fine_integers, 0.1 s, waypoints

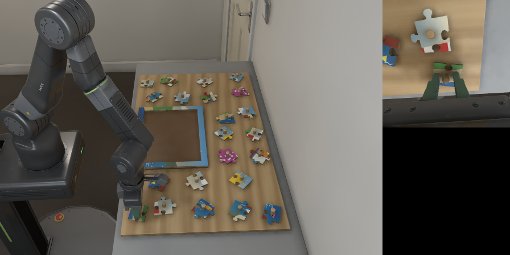R 391 -235 32, 0 0 -100, 0 -100 0, 27. Base. Camera 521 -913 975, 4 74 -67, 100 -6 -1
39082,-23533,3185,-31412,-4,14,2656,0,0,0

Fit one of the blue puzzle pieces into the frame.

39081,-23539,3193,-31426,1,10,0,-1,58,1
